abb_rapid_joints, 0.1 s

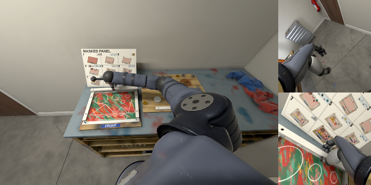R joints 48 41 -56 87 23 -84 80, 622 -312 929, 1 2 -100, 74 -67 0, 18, tips 15 28 124, 23 60 125, 6 61 125, -10 43 56, -22 42 51. L joints 99 69 -84 104 67 -90 64, 542 403 1183, -7 -3 -100, -85 -52 8, 52, tips 15 -13 124, 24 -80 125, 6 -80 125, -10 -40 66, -21 -40 59. Torso joints 789. Base. Head -46 49. Camera 104 -56 1498, 46 -47 -75, -72 -70 0
T_ROB_R: MoveAbsJ [48.0,40.5,-55.6,87.2,23.2,-83.8,80.5], vmax, fine, tool0;
T_ROB_R: g_MoveTo 17.8;
T_ROB_R: Set_thumb [14.7,27.7,124.4];
T_ROB_R: Set_index [23.4,60.5,125.5];
T_ROB_R: Set_middle [6.2,60.6,125.3];
T_ROB_R: Set_ring [-9.8,42.8,55.6];
T_ROB_R: Set_little [-21.8,41.7,50.8];
T_ROB_L: MoveAbsJ [98.8,69.5,-83.6,104.3,66.7,-89.9,63.6], vmax, fine, tool0;
T_ROB_L: g_MoveTo 51.7;
T_ROB_L: Set_thumb [14.7,-13.5,124.1];
T_ROB_L: Set_index [23.5,-80.4,125.4];
T_ROB_L: Set_middle [6.2,-80.0,125.1];
T_ROB_L: Set_ring [-10.3,-39.9,65.9];
T_ROB_L: Set_little [-21.2,-39.5,59.3];
Set_torso [789.1];
Set_base [0.0,0.0,0.0];
Set_head [-46.0,49.0];

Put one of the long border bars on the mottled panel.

T_ROB_R: MoveAbsJ [47.5,40.3,-55.7,86.7,22.8,-83.2,80.7], vmax, fine, tool0;
T_ROB_R: g_MoveTo 3.1;
T_ROB_R: Set_thumb [16.0,38.5,121.4];
T_ROB_R: Set_index [22.7,54.9,123.3];
T_ROB_R: Set_middle [6.5,55.0,123.3];
T_ROB_R: Set_ring [-10.0,42.3,56.1];
T_ROB_R: Set_little [-21.4,41.7,50.8];
T_ROB_L: g_MoveTo 51.5;
T_ROB_L: Set_thumb [14.8,-13.2,124.2];
T_ROB_L: Set_index [23.5,-80.5,125.5];
T_ROB_L: Set_ring [-10.4,-40.1,65.5];
T_ROB_L: Set_little [-21.1,-39.8,59.2];
Set_head [-45.9,49.0];
